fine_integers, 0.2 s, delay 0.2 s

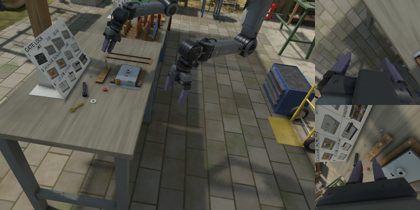R 542 -276 163, 46 3 -89, -87 -16 -46, 30. L 441 253 179, 18 0 -98, 0 -100 0, 94. Base. Camera 970 837 761, -46 -61 -64, -84 54 10
54171,-27571,16323,-21124,17867,-4884,3004,44054,25306,17939,31279,7,2776,9400,0,0,0

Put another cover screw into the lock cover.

60142,-29156,17230,-17666,24027,-1574,3003,44088,25302,17935,31270,7,2767,9400,11,19,3
